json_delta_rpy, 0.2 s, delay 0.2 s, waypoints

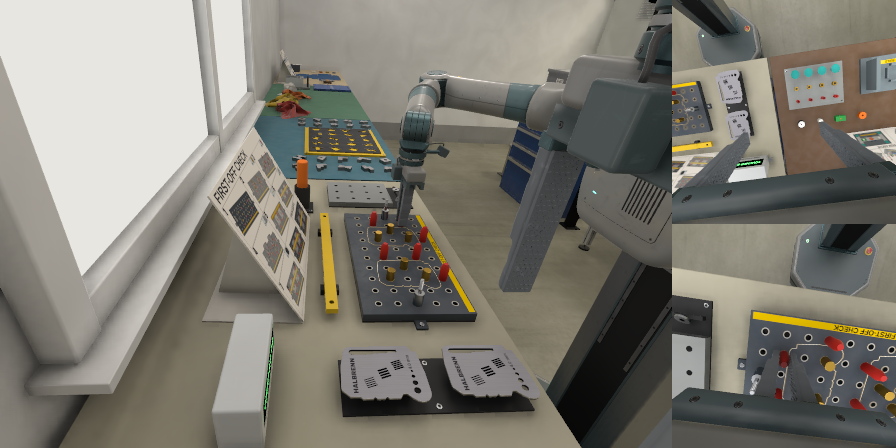R 475 -271 23, -1 0 -100, 0 100 0, 17. L 570 430 313, 0 0 -100, 0 100 0, 128. Base. Camera 746 581 485, -9 -87 -49, -100 7 6

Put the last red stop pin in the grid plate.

{"right": {"position": {"x": -0.1, "y": 0.1, "z": -1.4}, "rotation": {"roll": -0.2, "pitch": -0.1, "yaw": 0.0}, "grip": 0.00}, "left": {"position": {"x": 0.1, "y": -0.1, "z": 0.0}, "rotation": {"roll": 0.0, "pitch": -0.1, "yaw": 0.0}}, "base": {"forward": -0.7, "left": -0.2, "turn_left": 0.0}}
